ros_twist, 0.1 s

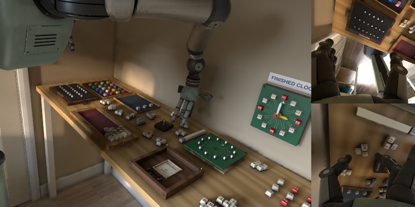R 593 -331 875, -3 -1 -100, -100 -1 3, 54, tips 0 -37 145, 23 102 129, 0 35 146, -23 101 131. L 477 321 1082, 0 0 -100, 0 -100 0, 126, tips 0 76 145, 23 -74 147, 0 -74 147, -23 -74 147. Base. Camera -318 -627 1317, 82 41 -39, 49 -86 12

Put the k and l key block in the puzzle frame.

right_twist: {linear: {x: 0.009, y: -0.003, z: -0.006}, angular: {x: -0.03, y: 0.05, z: 0.08}}
right_gripper: {position: 0.054}
right_thumb: {thumb_x: 0.000, thumb_y: 0.000, thumb_z: 0.000}
right_index: {index_x: 0.000, index_y: 0.000, index_z: 0.000}
right_middle: {middle_x: 0.000, middle_y: 0.000, middle_z: 0.000}
right_ring: {ring_x: 0.000, ring_y: 0.000, ring_z: 0.000}
left_twist: {linear: {x: 0.000, y: 0.000, z: 0.000}, angular: {x: 0.00, y: 0.00, z: 0.00}}
left_gripper: {position: 0.126}
left_thumb: {thumb_x: 0.000, thumb_y: 0.000, thumb_z: 0.000}
left_index: {index_x: 0.000, index_y: 0.000, index_z: 0.000}
left_middle: {middle_x: 0.000, middle_y: 0.000, middle_z: 0.000}
left_ring: {ring_x: 0.000, ring_y: 0.000, ring_z: 0.000}
cmd_vel: {linear: {x: 0.000, y: 0.000}, angular: {z: 0.00}}
